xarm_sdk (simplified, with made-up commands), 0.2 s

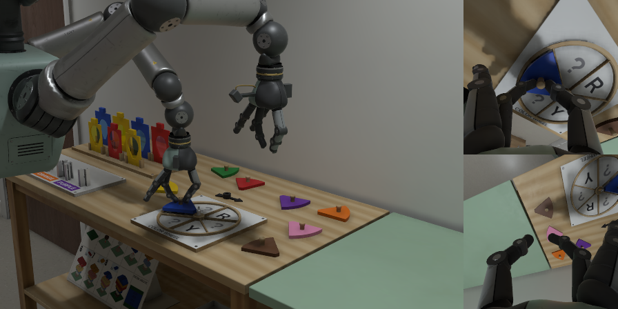R 519 -399 275, 0 0 -100, 0 100 0, 24, tips 0 -21 145, 23 102 130, 0 20 147, -23 102 130. L 444 -85 54, -1 1 -100, 78 -62 -1, 11, tips 0 15 145, 23 -90 140, 0 -13 146, -23 -89 140. Base. Camera -243 -1535 664, 48 83 -29, 86 -51 0
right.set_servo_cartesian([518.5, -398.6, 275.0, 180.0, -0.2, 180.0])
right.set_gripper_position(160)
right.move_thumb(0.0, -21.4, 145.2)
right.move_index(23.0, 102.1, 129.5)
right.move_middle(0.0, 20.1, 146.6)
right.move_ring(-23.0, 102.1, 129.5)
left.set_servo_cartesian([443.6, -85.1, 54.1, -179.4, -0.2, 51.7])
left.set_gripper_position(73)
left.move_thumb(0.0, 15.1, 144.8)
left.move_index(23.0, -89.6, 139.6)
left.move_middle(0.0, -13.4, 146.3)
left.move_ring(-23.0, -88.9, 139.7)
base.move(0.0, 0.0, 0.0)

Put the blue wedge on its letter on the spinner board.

right.set_servo_cartesian([518.6, -398.4, 275.1, 180.0, -0.1, 179.9])
right.move_thumb(0.0, -22.0, 144.6)
right.move_index(23.0, 102.0, 128.7)
right.move_middle(0.0, 19.7, 147.0)
right.move_ring(-23.0, 102.0, 128.7)
left.set_servo_cartesian([443.8, -85.5, 48.2, -179.4, -0.1, 51.7])
left.set_gripper_position(0)
left.move_thumb(0.0, 10.6, 143.1)
left.move_index(23.0, -92.6, 137.1)
left.move_middle(0.0, -7.6, 144.2)
left.move_ring(-23.0, -88.6, 139.9)
